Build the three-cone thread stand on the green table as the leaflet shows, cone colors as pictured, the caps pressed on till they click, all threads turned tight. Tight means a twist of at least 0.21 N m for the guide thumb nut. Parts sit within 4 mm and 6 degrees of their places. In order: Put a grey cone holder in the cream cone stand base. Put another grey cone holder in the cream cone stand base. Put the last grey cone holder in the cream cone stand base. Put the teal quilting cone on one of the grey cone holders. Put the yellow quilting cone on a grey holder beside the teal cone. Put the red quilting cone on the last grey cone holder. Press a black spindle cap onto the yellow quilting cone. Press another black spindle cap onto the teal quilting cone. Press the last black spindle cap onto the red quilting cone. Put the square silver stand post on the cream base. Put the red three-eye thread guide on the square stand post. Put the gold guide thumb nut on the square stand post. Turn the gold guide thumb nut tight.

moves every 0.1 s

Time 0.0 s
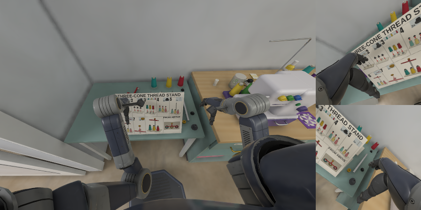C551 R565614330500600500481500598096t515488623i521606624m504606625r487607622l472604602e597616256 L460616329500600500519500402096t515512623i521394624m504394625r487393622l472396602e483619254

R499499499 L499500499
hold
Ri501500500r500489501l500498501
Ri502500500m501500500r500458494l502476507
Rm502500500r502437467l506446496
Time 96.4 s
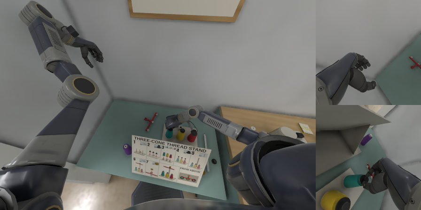C551 R522663332497598519402501481007t516530624i516559625m506544566r490542559l479541553e607598281 L415573382503600495462497408050t515485624i521421626m504421625r488420622l473418609e439556306

Rt500510497i501491497m500500498l500501499
Rt500511497i502490496r500501498
Rt500511497i502489496l500501498
R500499499m500500499r499500498
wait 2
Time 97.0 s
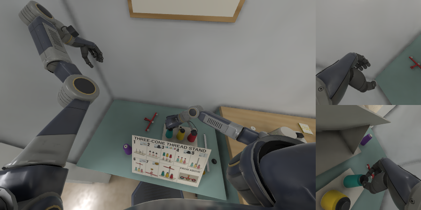C551 R522663332497598519402501482006t516530624i516558625m506545564r489543556l478542551e607598281 L415573382503600495462497408050t515485624i521421626m504421625r488420622l473418609e439556306

hold
hold
R500499499
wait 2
Rm500501499r500501500
Rt500505499i501495499m500500499
R499498498t500499500i500501500m500499500r500499500
R499497498t500498500i500501500m500499501r500499500
Rt500497500i499503500
R500499499t500497500i499504500
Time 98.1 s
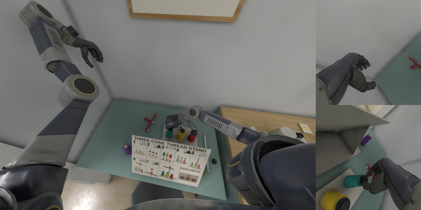C551 R522662332497598519402501482010t516528624i516560626m506544564r490542556l478542551e607598282 L415573382503600495462497408050t515485624i521421626m504421625r488420622l473418609e439556306

Rt500492500i500511500m500500502r500499502l500499502
Rt499493500i499511500m500498504r500499504l500499503
Rt499496500m500499507l501498506
Rm500500506r500499506l501499504
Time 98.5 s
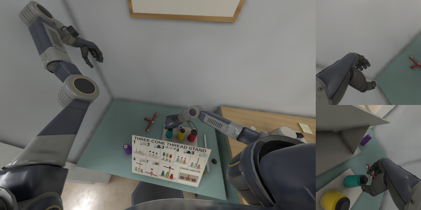C551 R522663332497598519402501482022t516520624i515572626m506543568r490541560l478540554e607598282 L415573382503600495462497408050t515485624i521421626m504421625r488420622l473418609e439556306

Ri500501500m500501505l500500503
Rm500500502r500500504l500500502
Rm500500502r500500502
Rr500500502
Rl501500501
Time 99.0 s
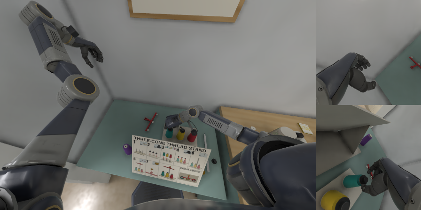C551 R522663332497598519402501482023t515520624i515573626m506543573r490540565l478540558e607598282 L415573382503600495462497408050t515485624i521421626m504421625r488420622l473418609e439556306

R500493499m500501501
R500483499
R504479499499497497500l500499501
R511483499497493494500
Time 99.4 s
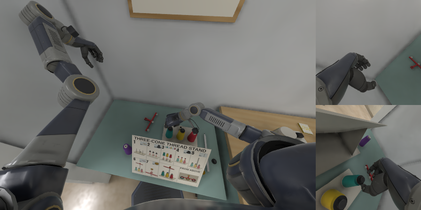C551 R523657332499598519402503480023t515520624i515573626m506544574r490540566l479539559e608595283 L415573382503600495462497408050t515485624i521421626m504421625r488420622l473418609e439556306

R524487501497491492500
R540490502497490491500e510478505
R550493501497491492500e513479497
R552495501497493494500e513483492
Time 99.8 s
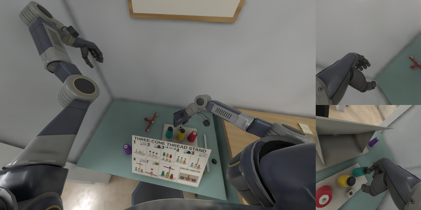C551 R540653333509598515407514466023t515520624i515573626m506544574r490540566l478539560e613586285 L415573382503600495462497408050t515485624i521421626m504421625r488420622l473418609e439557306

R552496500497493493500e511484493
R552498498497491491500e509483497
R550503494497490490500e507485498
R548508488496489489500e506487497
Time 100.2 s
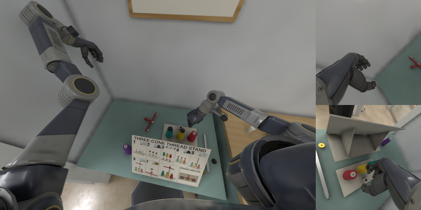C551 R563652333519597513415523453023t515520624i515573626m506544574r490540566l478539560e618579281 L415573382503600495462497408050t515485624i521421626m504421625r488420622l473418609e439556306

R544513480493493492500e505493493
R540518475490500498500e505501486
R534523470489504501500
R529526466489505501500
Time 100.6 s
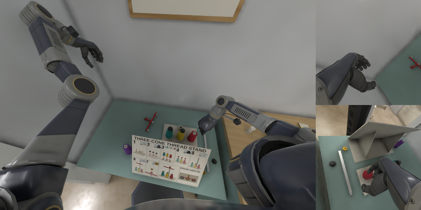C551 R582660323524597501418520447023t515520624i515573626m506544574r490540566l478539560e620579275 L415573382503600495462497408050t515485624i521421626m504421625r488420622l473418609e439556306

R524529464490504501500
R519530462491504501500e499513484
R516531462493504501500e499512484
R515531462493503501500e497513485
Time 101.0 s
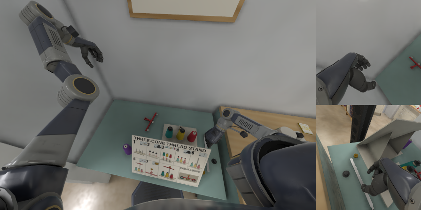C551 R592674306521597486414512450023t515520624i515573626m506544574r490540566l478539560e620585266 L415573382503600495462497408050t515485624i521421626m504421625r488420622l473418609e439556306

R515532463492503502500e495515489
R515533465491504502500
R512528474491504501500
R506520485492504501500
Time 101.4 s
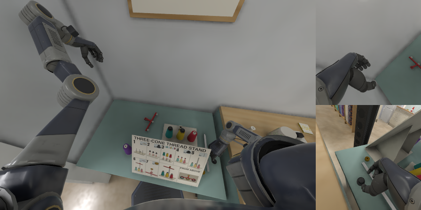C551 R599688291518594472411503454023t515520624i515573626m506544574r490540566l478539560e617592263 L415573382503600495462497408050t515485624i521421626m504421625r488420622l473418609e439556307

R502511493494503501500
hold
hold
hold
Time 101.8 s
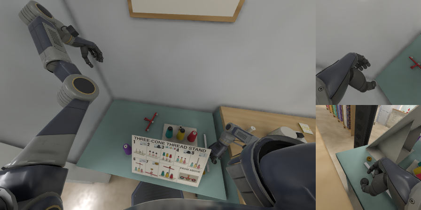C551 R599691289516593466410500457023t515520624i515573626m506544574r490540566l478539560e615595265 L415573382503600495462497408050t515485624i521421626m504421625r488420622l473418609e439556306

R500500499t500501500i500498500
R500504499t500505500i500494500
R500508500i500494500
R500510500t500504500i500494500
